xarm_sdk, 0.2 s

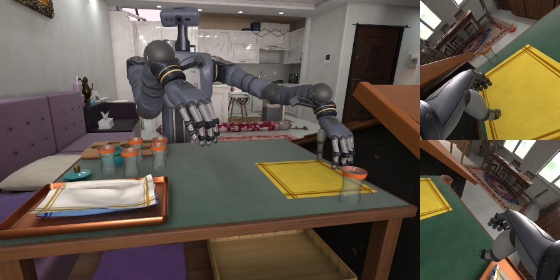R 755 -191 158, 7 16 -99, 98 19 10, 62, tips 15 8 124, 21 85 126, 4 85 125, -13 85 122, -27 88 110. L 776 211 45, 2 -5 -100, -96 27 -3, 62, tips 15 -8 125, 21 -85 126, 4 -85 126, -12 -86 122, -28 -88 110. Base. Camera 1234 -391 286, -88 40 -26, 41 91 0
right.set_servo_cartesian([755.0, -191.5, 157.5, 174.4, -8.2, 101.5])
right.set_gripper_position(546)
right.move_thumb(15.2, 8.3, 124.4)
right.move_index(21.0, 84.8, 125.6)
right.move_middle(3.8, 85.1, 125.4)
right.move_ring(-12.8, 85.4, 121.7)
right.move_little(-27.3, 88.1, 109.5)
left.set_servo_cartesian([776.1, 210.6, 45.4, -178.3, -2.3, -105.6])
left.set_gripper_position(548)
left.move_thumb(14.8, -8.2, 124.6)
left.move_index(21.0, -85.3, 125.7)
left.move_middle(3.7, -84.9, 125.5)
left.move_ring(-12.5, -85.8, 121.9)
left.move_little(-27.9, -87.8, 109.6)
base.move(0.0, 0.0, 0.0)

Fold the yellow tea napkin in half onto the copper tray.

right.set_servo_cartesian([754.7, -191.6, 157.7, 174.4, -8.2, 101.5])
right.set_gripper_position(544)
right.move_thumb(15.5, 8.5, 124.3)
right.move_index(21.0, 84.5, 125.6)
right.move_middle(3.8, 85.3, 125.4)
right.move_ring(-12.7, 85.2, 121.7)
left.set_servo_cartesian([778.7, 221.3, 36.6, -178.2, -2.2, -105.9])
left.set_gripper_position(550)
left.move_thumb(14.8, -7.9, 124.6)
left.move_index(21.0, -85.5, 125.7)
left.move_middle(3.7, -84.3, 125.5)
left.move_ring(-12.5, -86.2, 121.9)
left.move_little(-27.0, -87.1, 109.6)
